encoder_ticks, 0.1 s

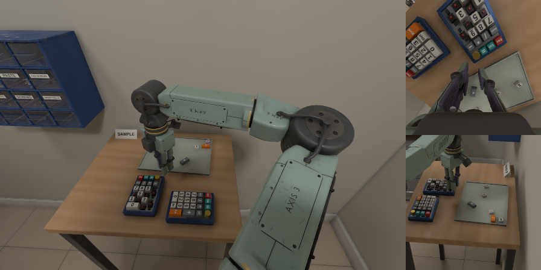R joints 50 108 -81 115 -69 90 110, 640 83 72, -1 1 -100, 68 73 0, 21. Torso joints 568. Base. Camera 242 -8 510, 78 -7 -62, -10 -100 0
2614,3275,1131,3362,1259,3076,3301,21,568,0,0,2048

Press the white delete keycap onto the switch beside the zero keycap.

2627,3281,1090,3252,1242,3077,3383,21,569,0,0,2048
